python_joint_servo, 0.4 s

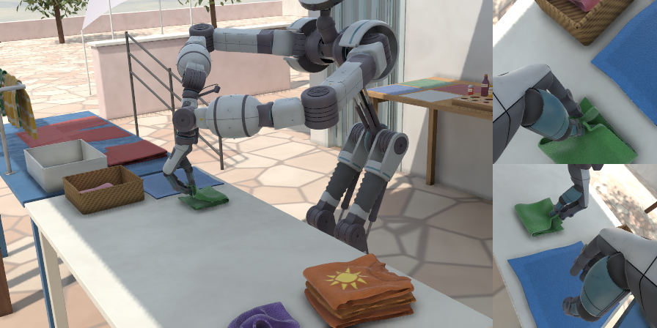R joints 125 52 -111 115 70 -47 37, 688 -136 148, -6 -4 -100, 82 57 -8, 40, tips 21 28 153, 30 88 154, 6 88 154. L joints 100 30 -82 76 70 -77 34, 822 100 58, -42 9 -90, -88 20 43, 0, tips 21 -46 155, 31 -65 155, 3 -60 154. Torso joints 453. Base. Camera 1637 1887 747, -48 -82 -30, -85 52 -5
right.servo_j([2.183, 0.908, -1.944, 2.004, 1.220, -0.819, 0.640])
right.gripper.move(0.040)
right.move_thumb(0.021, 0.028, 0.153)
right.move_index(0.030, 0.088, 0.154)
right.move_middle(0.006, 0.088, 0.154)
left.servo_j([1.743, 0.515, -1.429, 1.331, 1.223, -1.345, 0.599])
left.gripper.move(0.000)
left.move_thumb(0.021, -0.046, 0.155)
left.move_index(0.031, -0.065, 0.155)
left.move_middle(0.003, -0.060, 0.154)
torso.move(0.453)
base.move(0.000, 0.000, 0.000)

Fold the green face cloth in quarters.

right.servo_j([2.183, 0.909, -1.944, 2.004, 1.221, -0.818, 0.639])
right.gripper.move(0.041)
left.servo_j([1.743, 0.483, -1.430, 1.266, 1.249, -1.370, 0.555])
left.move_thumb(0.026, -0.090, 0.135)
left.move_index(0.029, -0.039, 0.143)
left.move_middle(0.007, -0.048, 0.148)
